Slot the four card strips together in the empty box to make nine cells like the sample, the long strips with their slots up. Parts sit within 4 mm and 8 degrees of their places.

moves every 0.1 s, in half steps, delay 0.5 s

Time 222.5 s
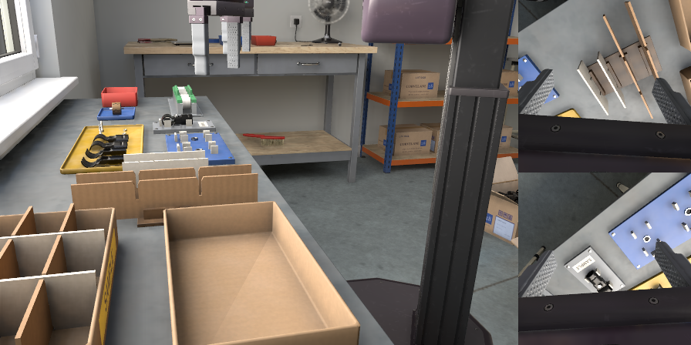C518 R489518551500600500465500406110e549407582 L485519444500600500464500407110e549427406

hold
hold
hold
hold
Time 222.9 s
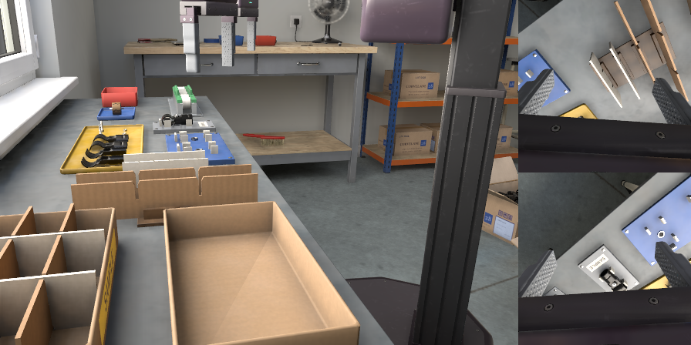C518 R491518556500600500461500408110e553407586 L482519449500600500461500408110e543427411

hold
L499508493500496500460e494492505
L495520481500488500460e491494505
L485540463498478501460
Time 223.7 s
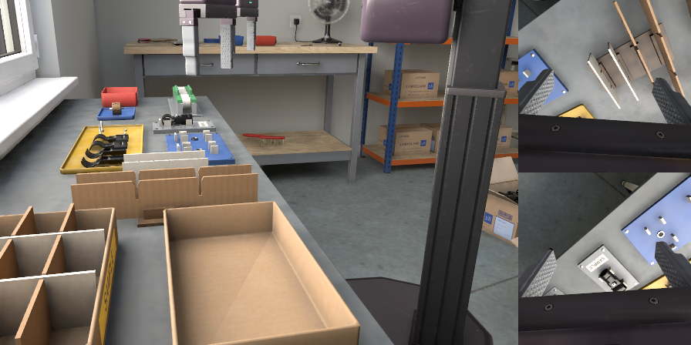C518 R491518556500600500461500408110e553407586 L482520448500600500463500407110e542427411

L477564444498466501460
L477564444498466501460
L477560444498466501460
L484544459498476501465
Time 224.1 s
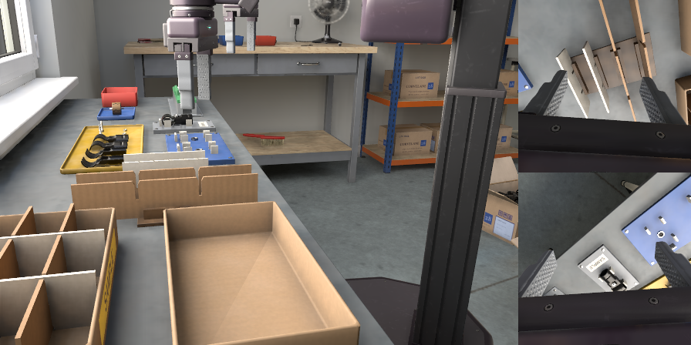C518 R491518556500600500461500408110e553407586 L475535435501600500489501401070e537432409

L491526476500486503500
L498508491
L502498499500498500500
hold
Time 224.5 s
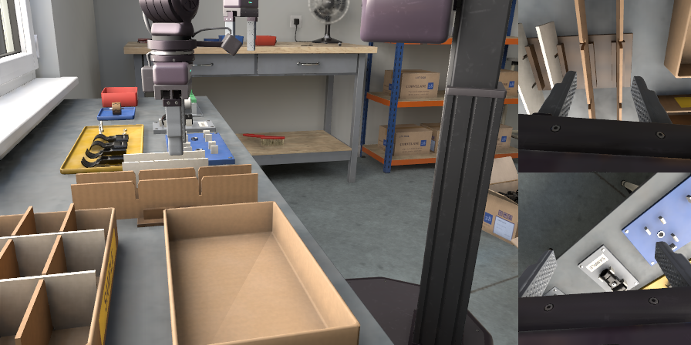C518 R491518556500600500461500408110e553407586 L470548423501600500512500401053e533439408

hold
hold
hold
L504498502
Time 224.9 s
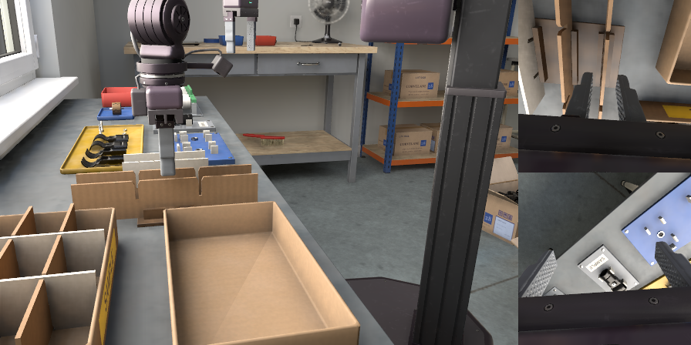C518 R491518556500600500461500408110e553407586 L468554418500600500522500402026e531444407

hold
hold
L503498500
hold
L506496501
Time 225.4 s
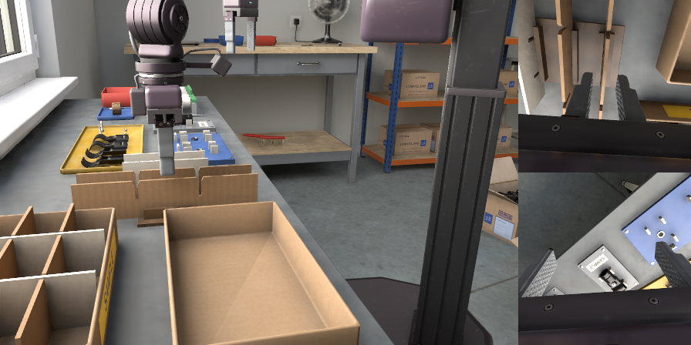C518 R491518556500600500461500408110e553407586 L468554418500600500522500402026e531444407

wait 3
L503510503
L501524502498500501500
L503534500
L501538502
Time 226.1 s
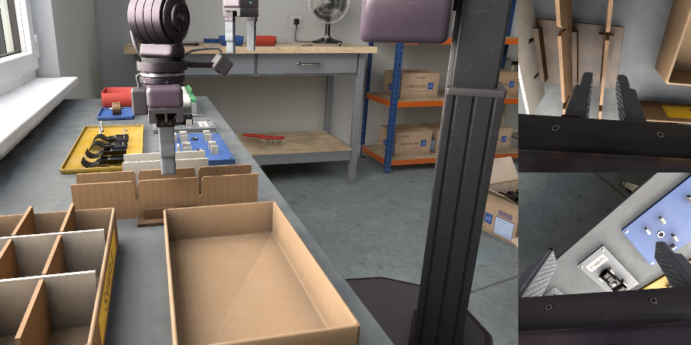C518 R491518556500600500461500408110e553407586 L468553418500600500522500402026e531444407

L501532502
L503524500
hold
hold
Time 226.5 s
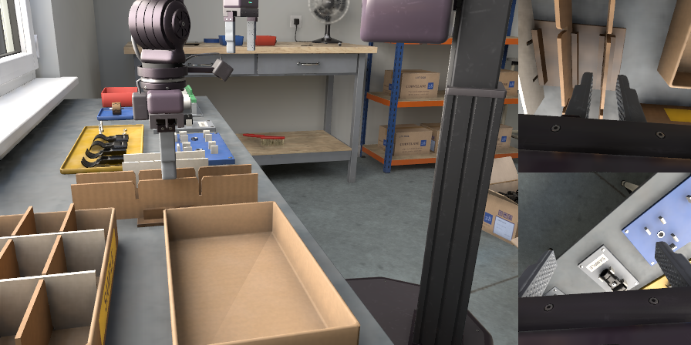C518 R491518556500600500461500408110e553407586 L468556419500600500522500402026e530446407

L503498500
L503498500500500500475
hold
L501498502
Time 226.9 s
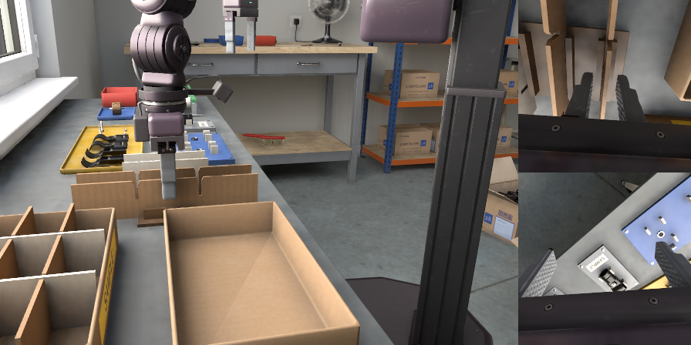C518 R491518556500600500461500408110e553407586 L468564419500600500522500402026e528451406

hold
hold
hold
hold
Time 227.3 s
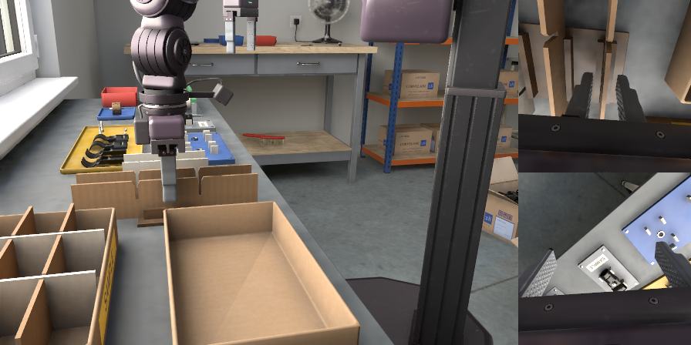C518 R491518556500600500461500408110e553407586 L468564419500600500522500402026e528451406

hold
L504490502
L503476500
L503456500
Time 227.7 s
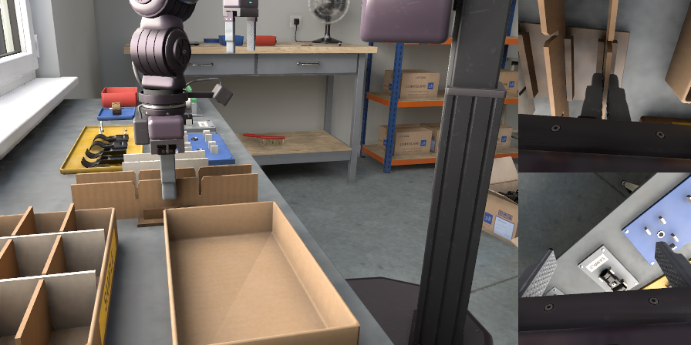C518 R491518556500600500461500408110e553407586 L468564419500600500522500402004e528451406

L504436502
L506430498500502500500
L509438492500508500500
L516452482500518500500
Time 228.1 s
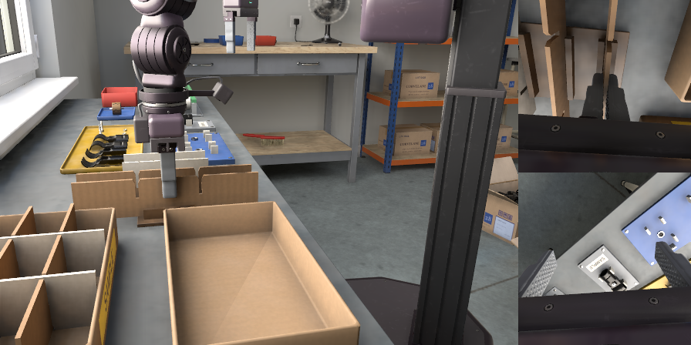C518 R491518556500600500461500408110e553407586 L468563419500600500522500402003e528451406

L526466468500530500500
L531478459500536500500
L531486459501538502500
L532492460500538500500
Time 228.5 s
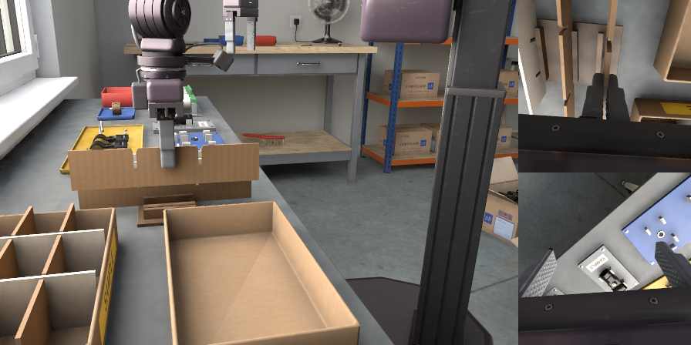C518 R491518556500600500461500408110e553407586 L469548418500600499519499402003e533440407

L534496459500536500500
L532498458500536500500
L531496459500538500500
L532498458500538500500e500480513
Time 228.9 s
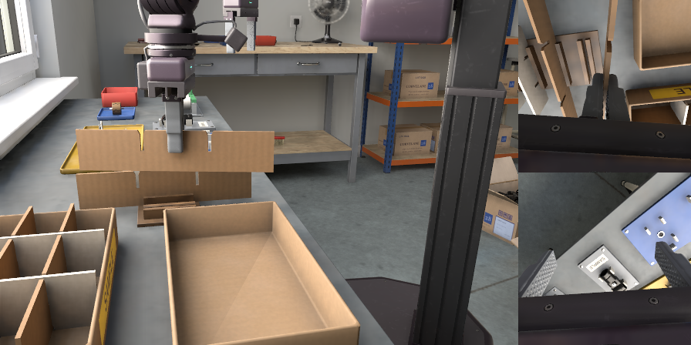C518 R491518556500600500461500408110e553407586 L474543409499600500493500400003e538432409

L534498459500538500500
L532496460498538501500
L531496459498538501500
L532498458500536500500
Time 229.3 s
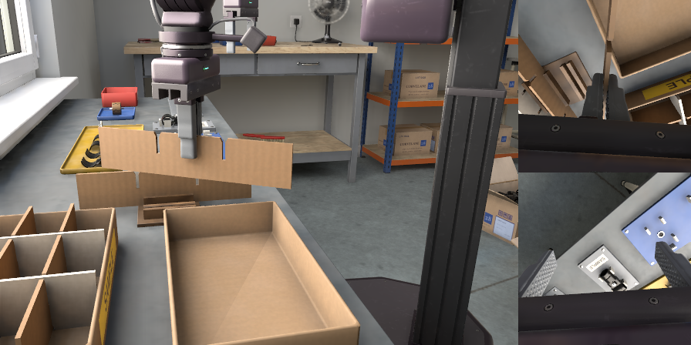C518 R491518556500600500461500408110e553407586 L480543401500600500469500405003e541428411

L532498458500536500500
L531498459500538500500
L532498460500538500500
L532500460500538500500
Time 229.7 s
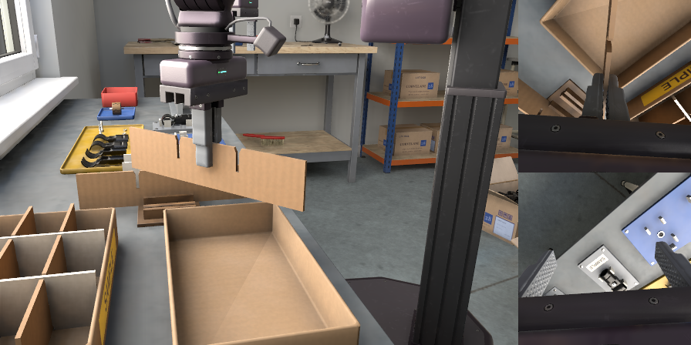C518 R491518556500600500461500408110e553407586 L488543391499600500439500421003e542422414

L531506459498538501500
L531510459498538501500
L532510460500536500500
L529510466500530500500
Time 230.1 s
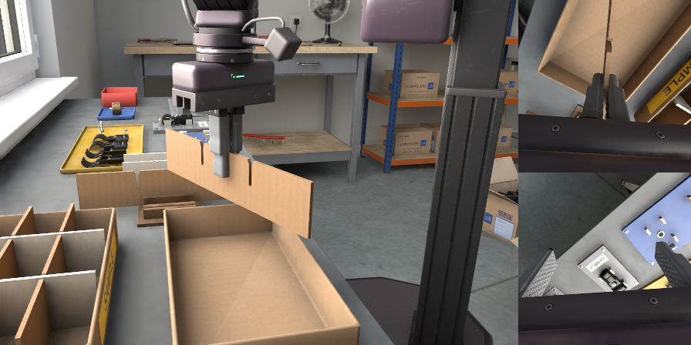C518 R491518556500600500461500408110e553407586 L493543382500600500421500439003e542421415

L519508476500522500500
L511506488498512501500
hold
L503498503500500500500
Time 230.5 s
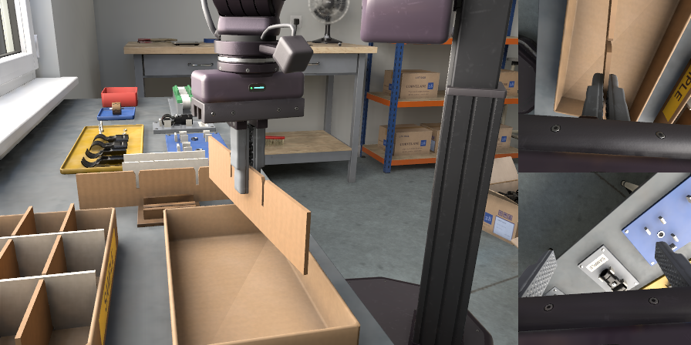C518 R491518556500600500461500408110e553407586 L501545372500600501405500468003e541422415

hold
L503498500
L503502500
L503510500499500498500
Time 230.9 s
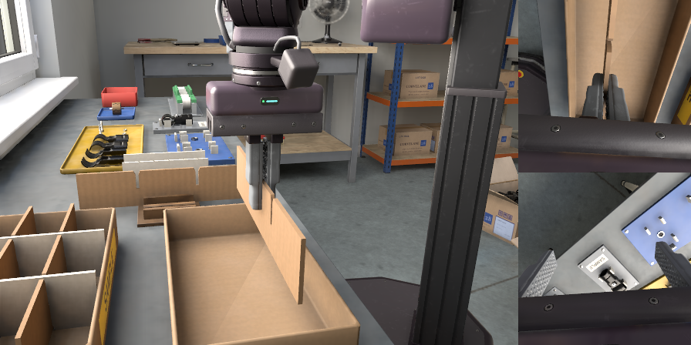C518 R491518556500600500461500408110e553407586 L503547368499600500402499478003e540423414

L503516500
L503520500
L503522500
L501526502
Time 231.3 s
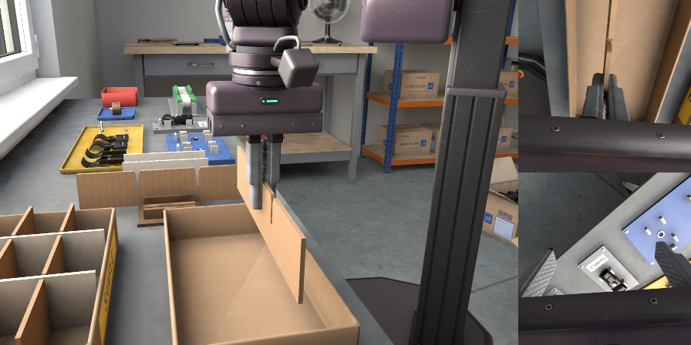C518 R491518556500600500461500408110e553407586 L503547368500600500402500478003e540423414

L501530502
L504532502
L503530500
L503528500
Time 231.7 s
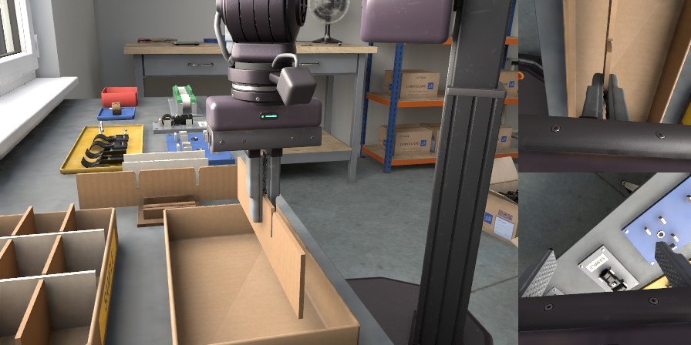C518 R491518556500600500461500408110e553407586 L504551368501600500402501478003e539425413

L501526502
L501520502
L503514500
L503508500
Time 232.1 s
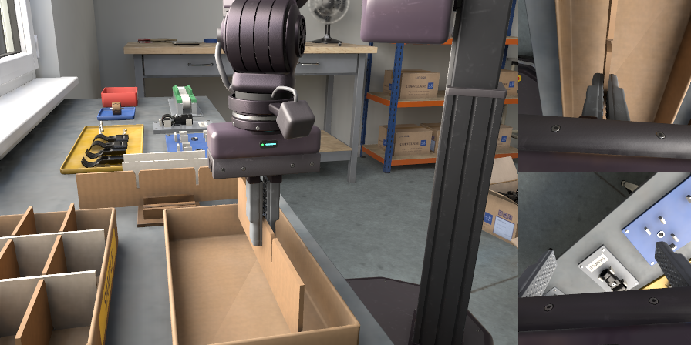C518 R491518556500600500461500408110e553407586 L503559368500600500402500478003e537431410

hold
hold
hold
L501498502500500500510
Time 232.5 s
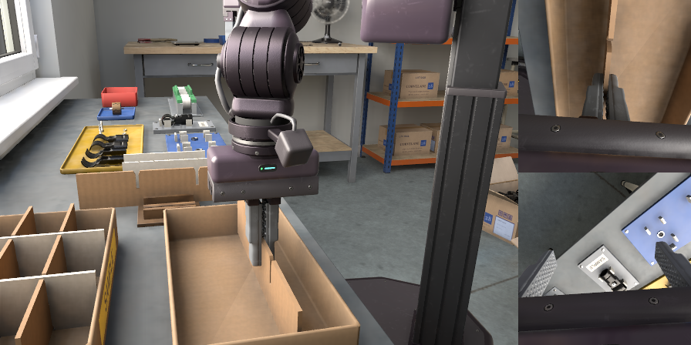C518 R491518556500600500461500408110e553407586 L503564368500600500402500478003e536434409

L503498500500500500506
hold
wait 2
L501498502
L501494502500500500508
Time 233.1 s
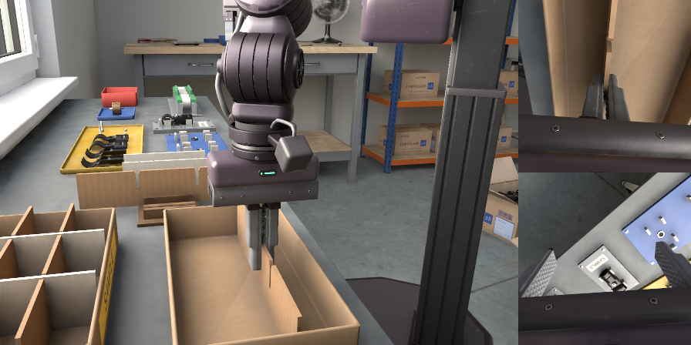C518 R491518556500600500461500408110e553407586 L503565368500600500402500478003e535436408

L503486503
L503472503500500500518
L503454500
L500444503501498502500
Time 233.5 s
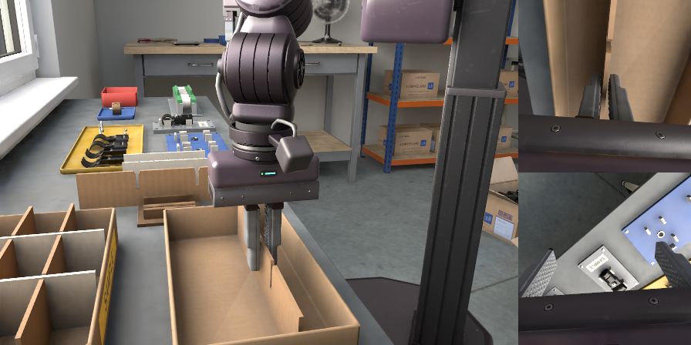C518 R491518556500600500461500408110e553407586 L504565368500600500402500478008e535436408

L496448514501492502500
L488460526500482500500
L478474542500472500500
L471486550500464500500
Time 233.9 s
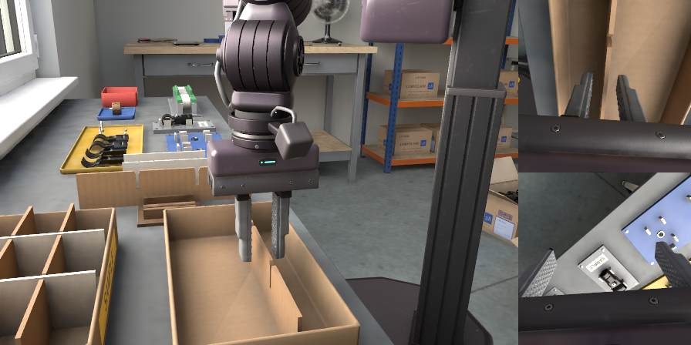C518 R491518556500600500461500408110e553407586 L503561368501600500402501478026e536433409

L469494554500462500500
L469498554500462500500
L471498553500462500500
L471498553500464500500
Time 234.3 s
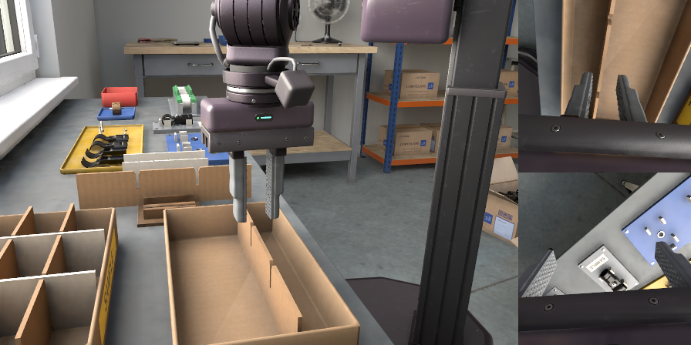C518 R491518556500600500461500408110e553407586 L501551372500600500405500468026e539426412

L471498556500464500500e492510496
L469498554500462500500
L471500553500462500500
L469498554501462502500
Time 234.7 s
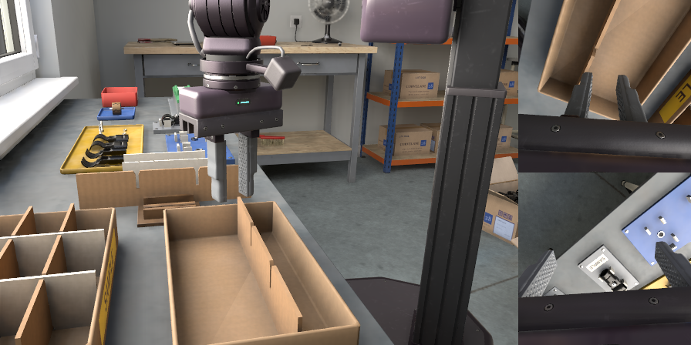C518 R491518556500600500461500408110e553407586 L493550385500600500421500439026e541425412

L471498553501462502500
L471498553500462500500
L471500556500462500500
L469500554500462500500
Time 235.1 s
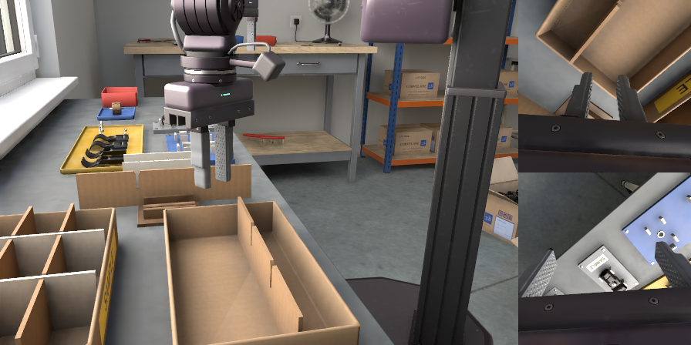C518 R491518556500600500461500408110e553407586 L487550396500600500439500421026e540426412

L471498553500464500500
L471500553500464500500
L472506554500462500500
L471508553500462500500
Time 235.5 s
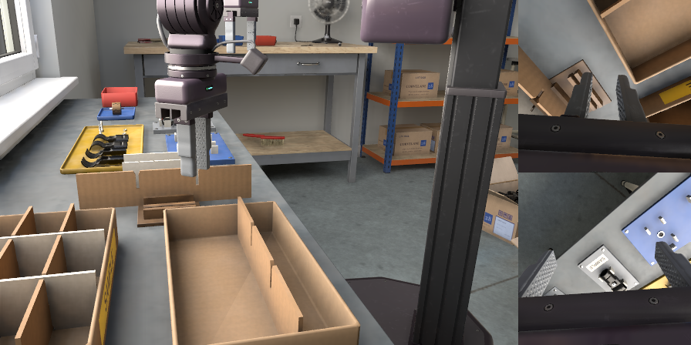C518 R491518556500600500461500408110e553407586 L478550409500600500468500405026e538433409

L471510553500462500500
L477510545500468500500
L486510530498480501500
L493506516498488501500
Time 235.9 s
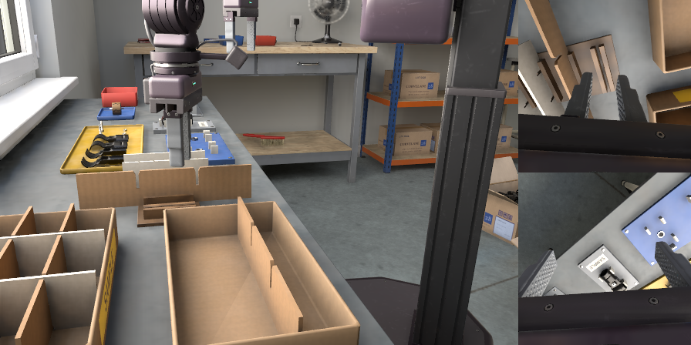C518 R491518556500600500461500408110e553407586 L472550419500600500493500400026e535438407

hold
hold
hold
L503510500
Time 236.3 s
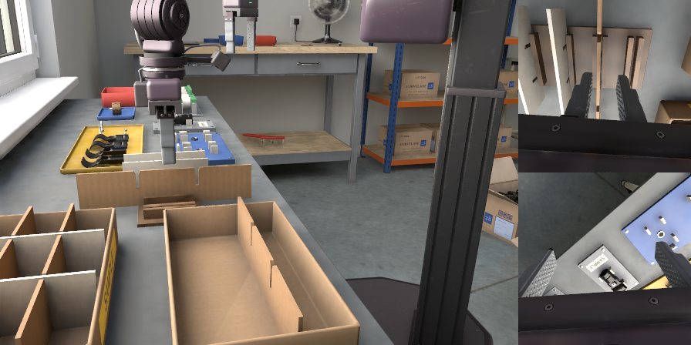C518 R490518556500600500461500408110e553407586 L466553430500600500519500402026e529450406

L502524499
L504534499
L504536499
L503532500
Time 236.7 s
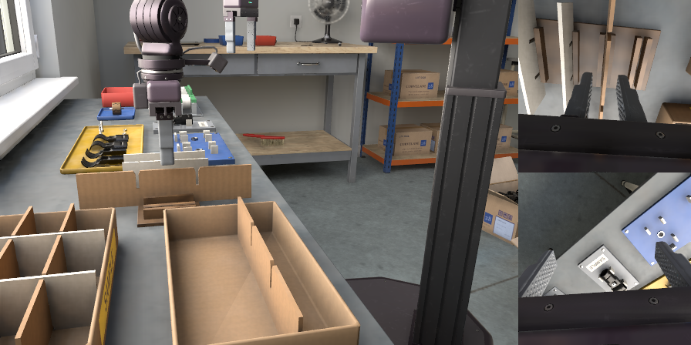C518 R491518556500600500461500408110e553407586 L465554431500600500522500403026e528453406

L503522500
L503510500
L503502500
hold
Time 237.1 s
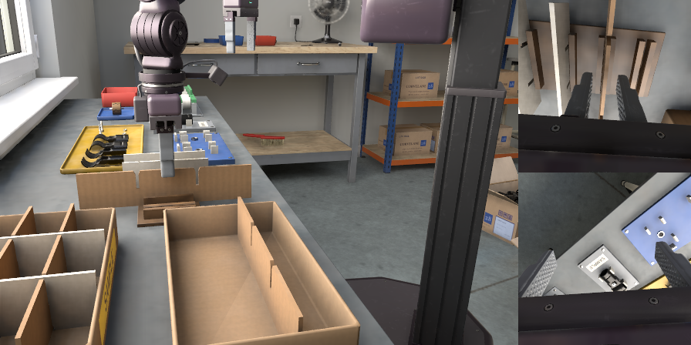C518 R491518556500600500461500408110e553407586 L465560431500600500522500402026e527456406

L503498500500502500474
hold
hold
hold
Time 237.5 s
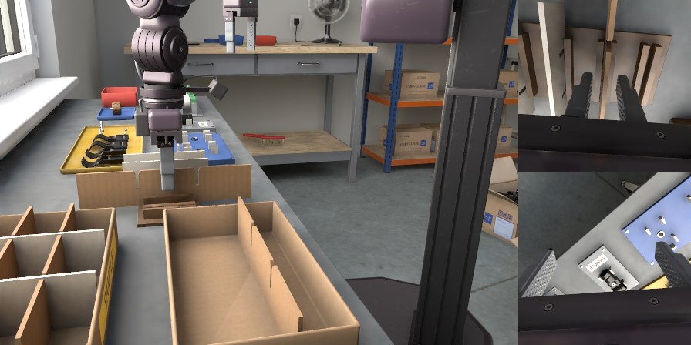C518 R491518556500600500461500408110e553407586 L465564431500600500522500402026e526459406

hold
hold
L504494502
L503482500
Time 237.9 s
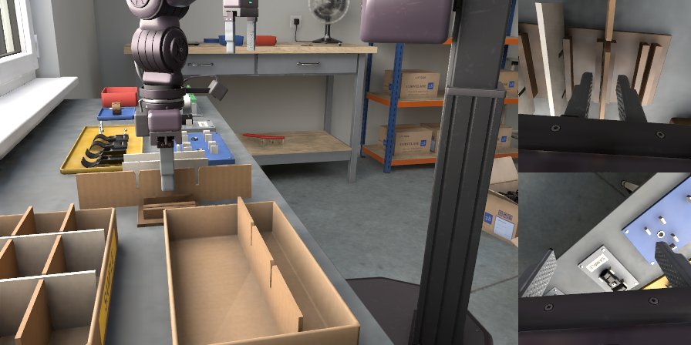C518 R491518556500600500461500408110e553407586 L465564431500600500521500402026e526459406

L501466502
L501446502
L504432499
L506432492500504500500
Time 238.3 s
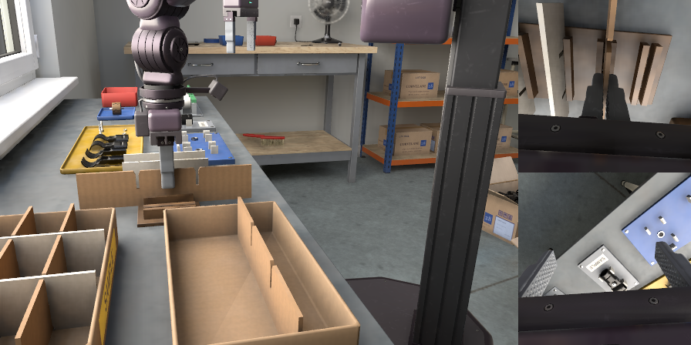C518 R491518556500600500461500408110e553407586 L465564431500600500521500402003e526459406

L510444484502512499500
L516460466502524499500
L523472452500534500500
L523482447501536502500
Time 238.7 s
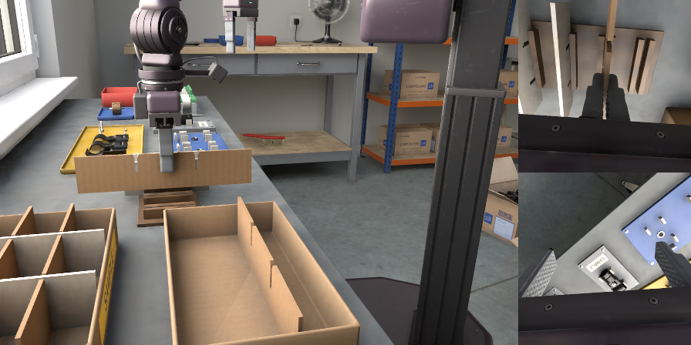C518 R491518556500600500461500408110e553407586 L465555431500600500521500402003e527455406

L525488445500536500500
L525494445500538500500
L523498447500538500500
L523498447498538501500
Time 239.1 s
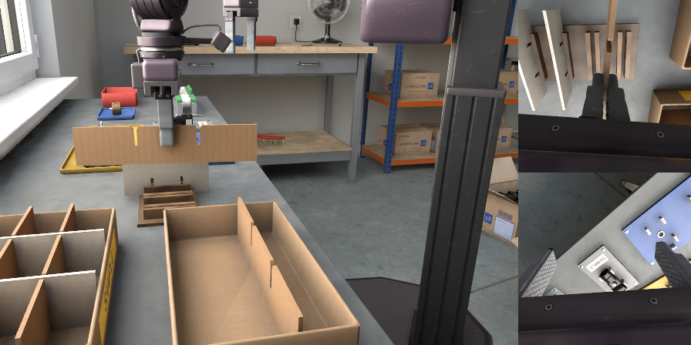C518 R491518556500600500461500408110e553407586 L467545425500600500508500400003e532445406

L525498445498538501500
L525498445500538500500
L525498445500538500500
L523496447500536500500e496482511
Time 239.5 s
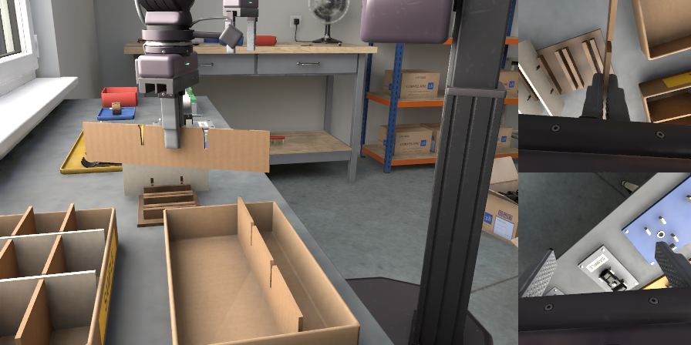C518 R491518556500600500461500408110e553407586 L473543411500600501475501403003e538435408

L523496447500536500500
L523498447498538501500
L526498447498538501500
L525498445500538500500
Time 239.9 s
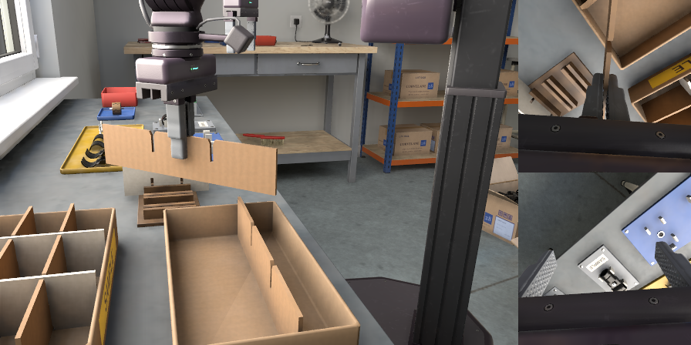C518 R491518556500600500461500408110e553407586 L477543400500600500451500413003e540431409

L523498447500538500500
L523504447500538500500
L523508447500538500500
L525510448498538501500
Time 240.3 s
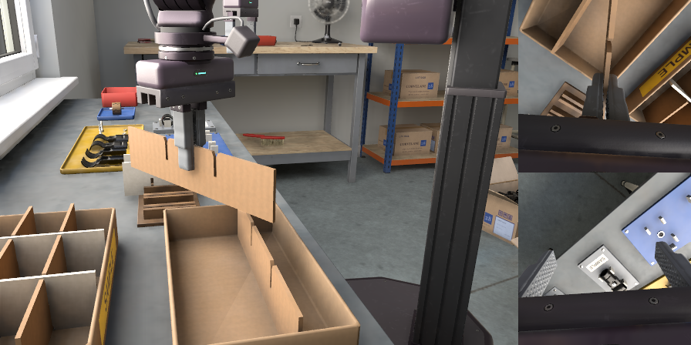C518 R491518556500600500461500408110e553407586 L482543388500600500428500431003e540427411

L523508450498536501500
L519508463500526500500
L512508477500516500500
L508506491
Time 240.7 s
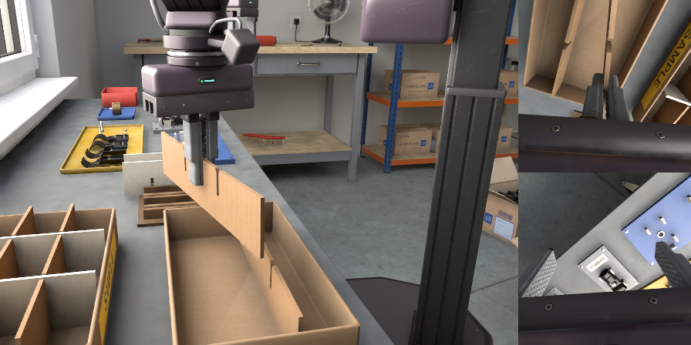C518 R491518556500600500461500408110e553407586 L487544376501600500411501455003e538426412

L504500499
L501496502
hold
hold
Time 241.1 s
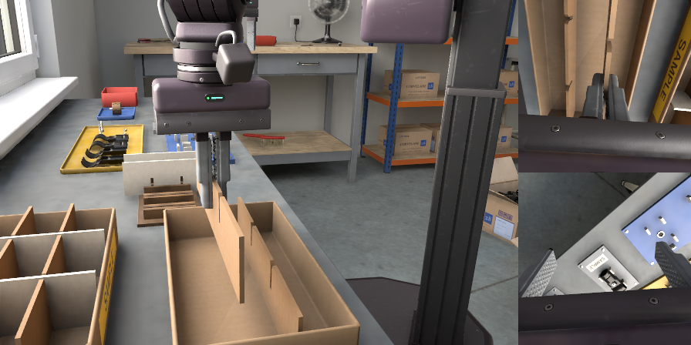C518 R491518556500600500461500408110e553407586 L491546366500600500403500477003e536429412

hold
L501506502
L501512502
L503518500
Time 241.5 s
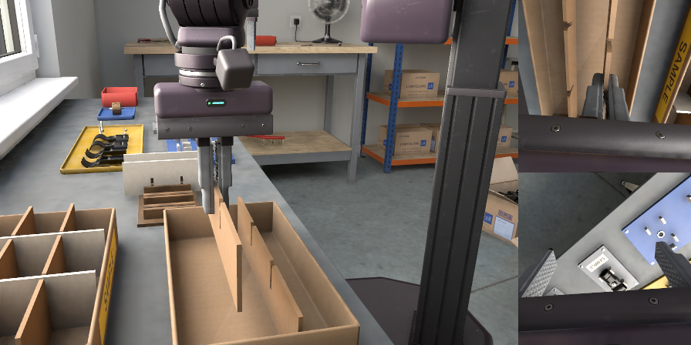C518 R491518556500600500461500408110e553407586 L491547365500600500402500478003e536429411

L504522502
L503526503
L503528500498500501500
L503532500
L503532500
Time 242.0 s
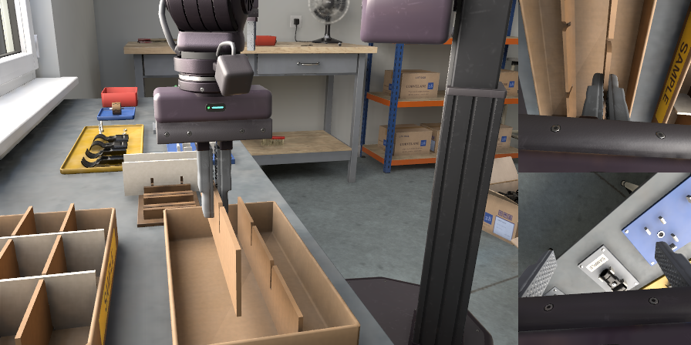C518 R491518556500600500461500408110e553407586 L491549365500600500402500478003e535431411

L503532500
L501528502
L501520502
L504516502
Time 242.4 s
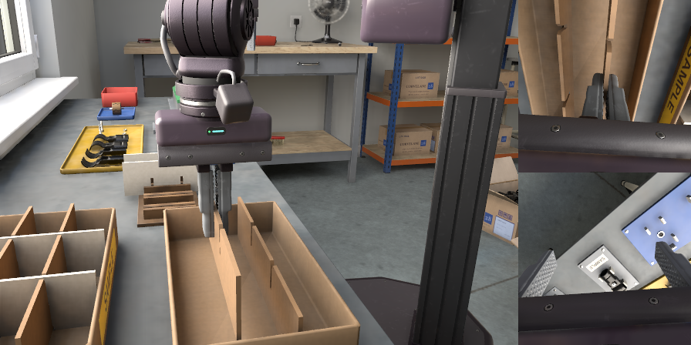C518 R491518556500600500461500408110e553407586 L491556365500600500402500478003e534436409

L504510502
L503506500
hold
hold
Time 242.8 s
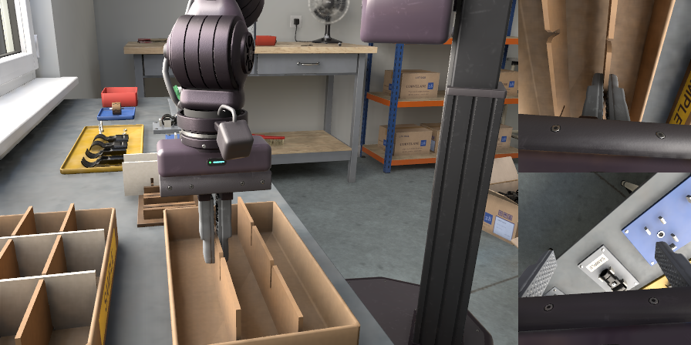C518 R491518556500600500461500408110e553407586 L491563365500600500402500478003e532441408

hold
L501500502500500500510
L501500502500500500506
hold
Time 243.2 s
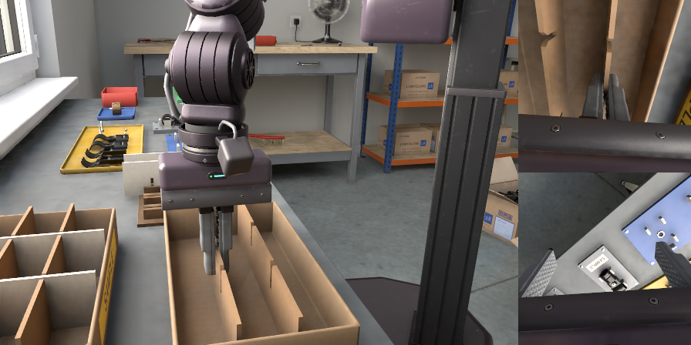C518 R491518556500600500461500408110e553407586 L491565365500600500402500478003e532442407

hold
L503498500500500500503
L504490502
L504480502498500501518
L501462502
L501446502
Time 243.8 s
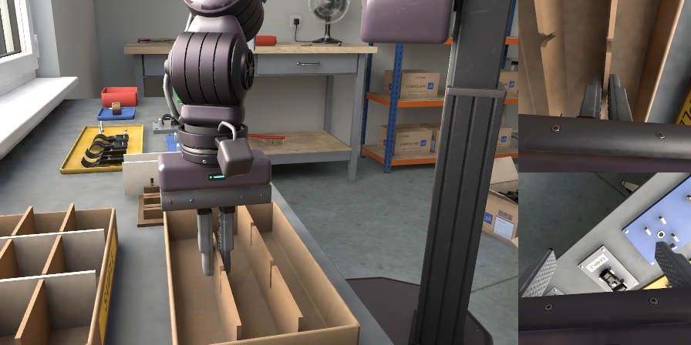C518 R491518556500600500461500408110e553407586 L491565365500600500402500478011e532442407

L501444510500506500500
L495454522502512499500
L486466540502522499500
L479478556500532500500
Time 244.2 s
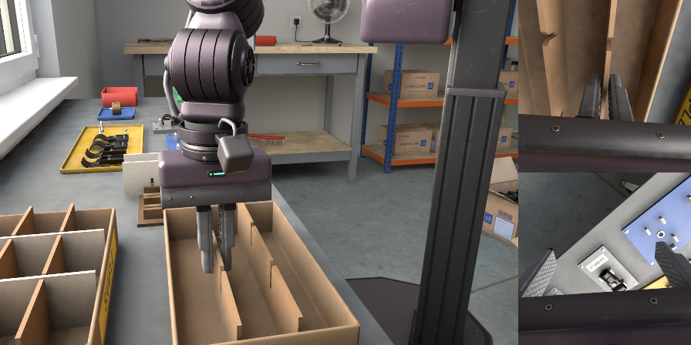C518 R491518556500600500461500408110e553407586 L491563365500600500402500478018e533439408

L477488563500538500500
L477496566500538500500
L477498566500536500500
L476498565500536500500
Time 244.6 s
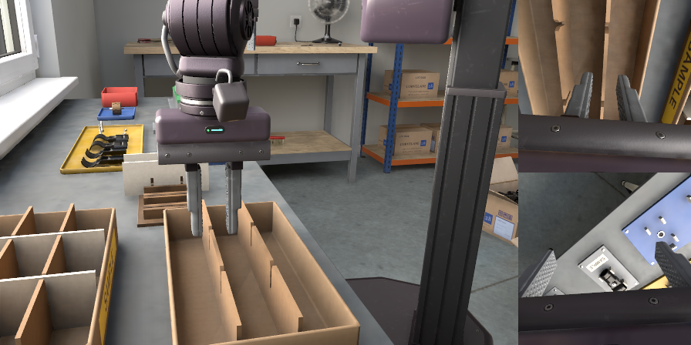C518 R491518556500600500461500408110e553407586 L490552368500600500401500485026e534431411

L476498565501538502500
L477498566501538502500
L477498566500538500500e474494516
L477498566500538500500e473494517
